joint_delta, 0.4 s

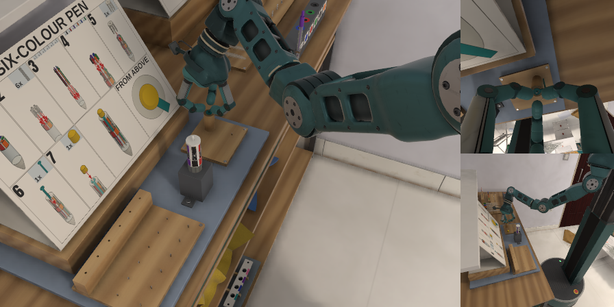R joints 36 42 63 40 -98 105, 546 -249 78, -1 0 -100, -67 -74 0, 16, tips 0 -16 136, 15 8 136, -14 8 136. Torso joints 647. Base. Camera 146 419 760, 32 -61 -73, -89 -46 0

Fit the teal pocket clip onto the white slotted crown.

R492453586454581661499t500499500i500500500m500500500 B500500500
